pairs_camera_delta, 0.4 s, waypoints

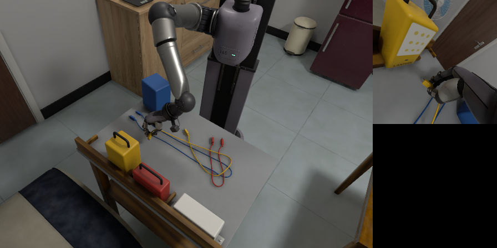R -130 38 941, -17 75 64, -95 -29 9, 3, tips 14 36 101, 20 52 107, 6 51 106, -8 34 55. Base. Camera 788, 7 -68 -73

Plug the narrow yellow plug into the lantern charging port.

position x=+3 y=-5 z=+0 rotation rx=-2.6 ry=+8.0 rz=-3.5 grip=-3 thumb thumb_x=+1 thumb_y=+8 thumb_z=-4 index index_x=-1 index_y=-5 index_z=-1 middle middle_x=+0 middle_y=-4 middle_z=-1 ring ring_x=+0 ring_y=+0 ring_z=+0 | base forward=+0 left=+0 turn_left=+0.0
